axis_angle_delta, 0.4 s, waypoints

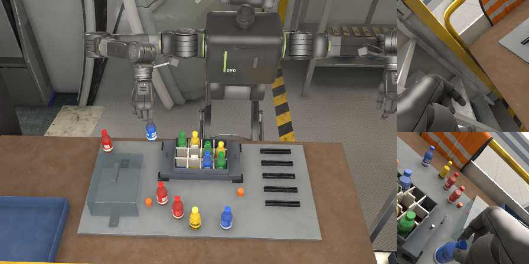R 413 -321 161, 6 1 -100, 100 8 6, 1, tips 15 36 125, 16 60 126, 6 44 68, -10 40 60, -21 40 54. L 401 431 212, 6 0 -100, -100 1 -6, 20, tips 15 -22 124, 15 -72 126, 7 -43 74, -10 -40 66, -21 -39 59. Base. Camera 1336 -132 1087, -69 -2 -73, -3 100 0

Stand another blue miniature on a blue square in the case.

right position: 0.5 7.4 6.6; rotation: -0.01 -0.01 1.00 10.9; gripper: 0.0; thumb: 0.1 1.5 -0.5; index: 0.2 -1.5 -0.5; middle: 0.0 0.0 -0.4; ring: 0.0 0.1 -0.2; little: 0.0 0.1 -0.3
left position: 0.0 0.0 0.0; gripper: 2.0; thumb: 0.0 0.0 0.0; index: 0.1 0.0 -0.1; middle: 0.0 0.0 0.0; ring: 0.0 0.0 -0.1; little: -0.1 0.0 0.0
base: 0.0 0.0 0.0
